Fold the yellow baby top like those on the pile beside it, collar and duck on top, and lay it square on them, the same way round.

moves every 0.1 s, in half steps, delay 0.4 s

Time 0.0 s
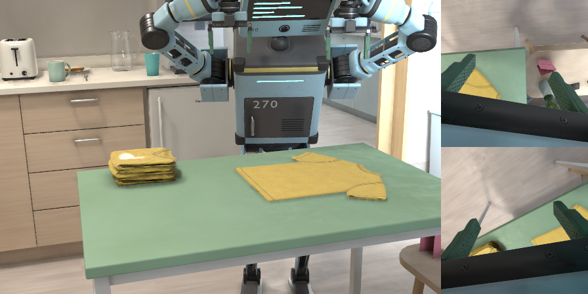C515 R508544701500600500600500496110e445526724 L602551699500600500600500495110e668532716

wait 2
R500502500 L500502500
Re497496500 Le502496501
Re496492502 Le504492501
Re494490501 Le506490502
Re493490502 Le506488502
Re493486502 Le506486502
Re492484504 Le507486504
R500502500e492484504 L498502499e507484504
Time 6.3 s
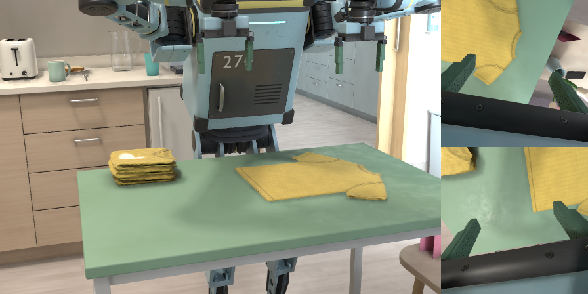C515 R503544590500600501596500528110e426495596 L592551618500600500596500527110e654502665

R516508477500516500500 L500502459500516500500
R519508477500518500489 L501504454500518500495
R522508479500522500500 L500504453500520500500
R525510476500524500495 L501506449500524500495
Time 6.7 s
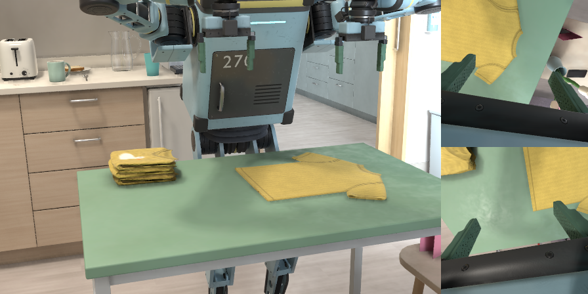C515 R505544590500600500597500524110e428495595 L592551616500600500597500523105e653502663

R526516472498526499500 L500510443500526500500
R527520470497528500494 L501514439498528499494
R526524472499530502500 L501518439497530500500e477504468
R527526473500532500493 L501520439499532502494
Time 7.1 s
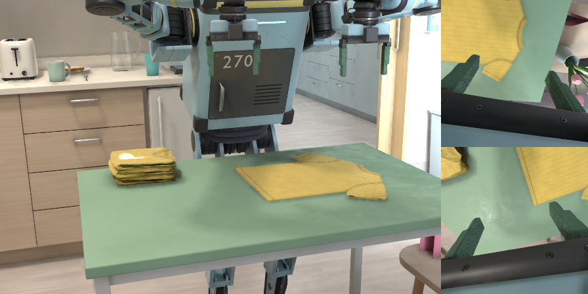C515 R509546584500600501600500508094e433495593 L592552605500600501600500507095e650503657

R527532473498534499500 L501524439500534500500
R527536470498536499493e530504491 L500530440500534500493
R526540472498536499500e528508492 L499534442498534499500
R524542474498536499493 L499538445497536500494
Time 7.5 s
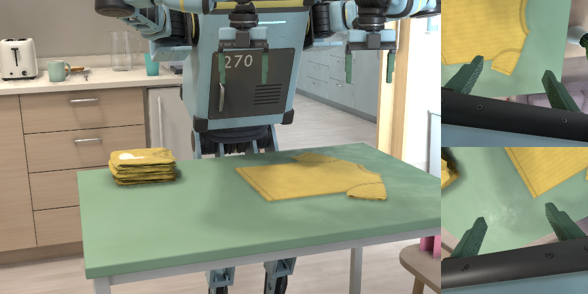C515 R515551578500600501599500485081e439497590 L592556592500600500599500485083e645505649

R523548475500536500500 L501540446497536500500
R522550477500536500493 L501544452500536500493
R521552478498538499500 L501548454500538500500
R518556481498538499493 L500550459500538500493
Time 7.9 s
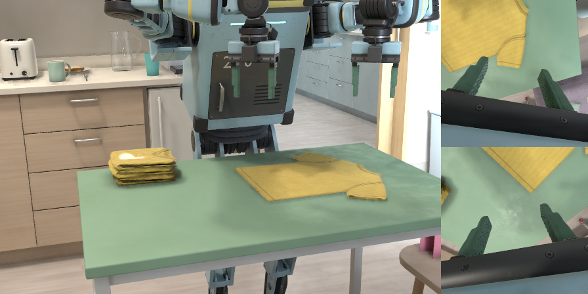C515 R521560572500600500591500459067e446499588 L592563579500600500591500459070e638509642

R516558484498536499500 L501552464498538499500
R513558485497536500493 L501552467497536500494e479522485
R513558487500536500500 L500554472497536500500
R512556489500536500494 L501554477500534500494
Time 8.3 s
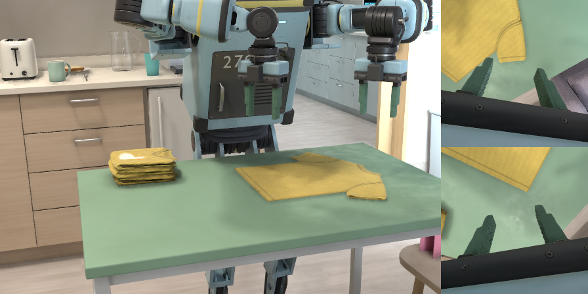C515 R526572567500600500576500435053e451505586 L592573569500600501576501435056e632516636

R508558491498534499500e518522497 L501556483500534500500
R505556494498532499495 L499552486497532500495
R504554495498530499500 L500550490498530499500
R503552497500528500500 L501550493500528500500
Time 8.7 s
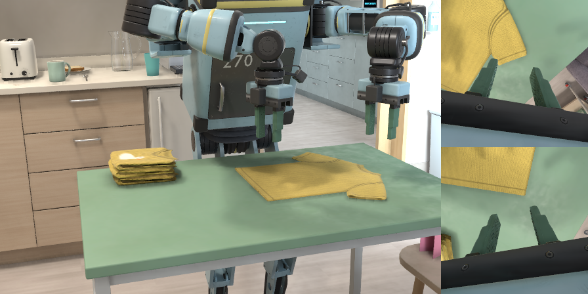C515 R529584565500600501555501417040e456511585 L592585563500600501556501417044e626521632

R501548498500522500500 L499546494500524500500
R500546500499516502500 L500544497500518500500
R500546500 L500546500500510500500
R500546500498502499500 L500548500
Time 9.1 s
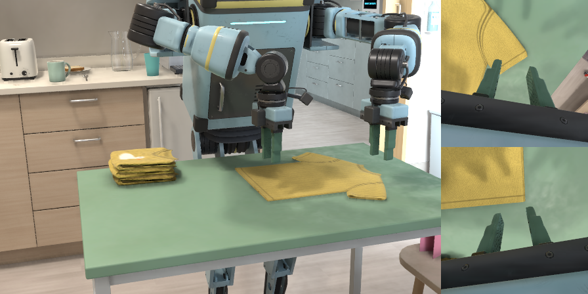C515 R530596564500600500534500406035e459517584 L592596561500600500535500406039e623528630

R498542499 L500546500e493518499
R498534499500500500500 L500538500e494512498
R500520500 L500520500e497508500
L500506500e499502502
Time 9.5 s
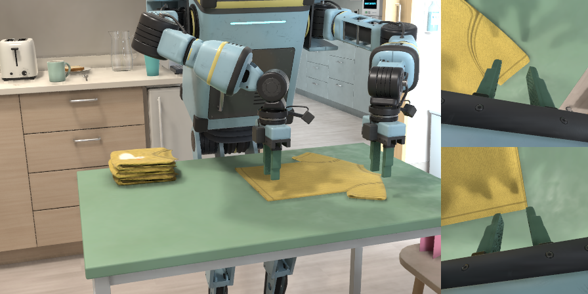C515 R530606563500600500527500404035e461522584 L592606560500600501527501404039e621533630

hold
hold
R499506502 L500504500
R499510502 L500508500
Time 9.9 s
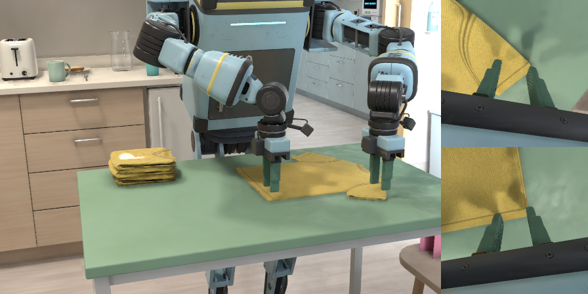C515 R530611563500600500527500404035e462525584 L592611560500600500527500404039e620535630

R500514503 L500514500
R500516503 L500516497
R500518503 L500516497
R499518502 L500516500
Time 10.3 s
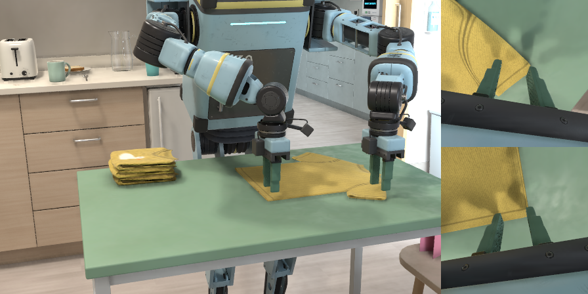C515 R529612564500600500527500404035e462526584 L592612560500600500527500404039e619536630

R499514502 L500514500
R499510502 L501512498
R500506500
hold
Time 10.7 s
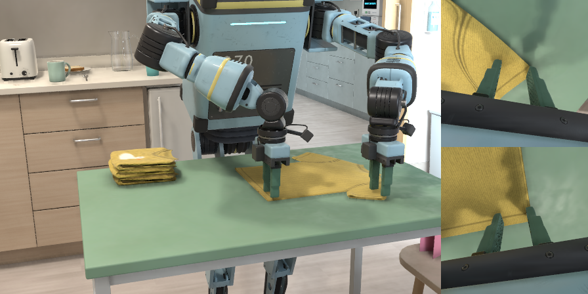C515 R530616564500600500527500404035e463528585 L592616560500600500527501404039e618538629

hold
R500506503500500500496 L499502502500500500496
R499506504500500500490 L499504504500500500490
R498506506 L498504506
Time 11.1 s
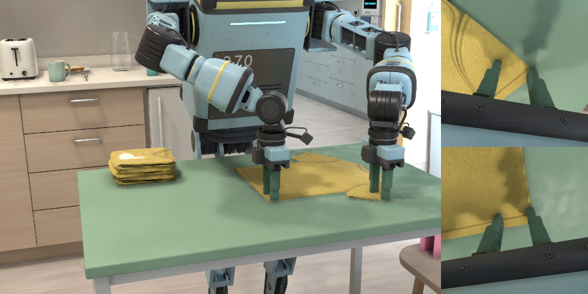C515 R529617564500600500527500404035e463529585 L592617560500600500527500404039e617539629

R497506503500500500497 L501504506500500500496
R496506505 L501504506
R498508506500500500496 L501504506501500498495
R498508506 L499504507
R498506506500500500496 L498504506500500500496
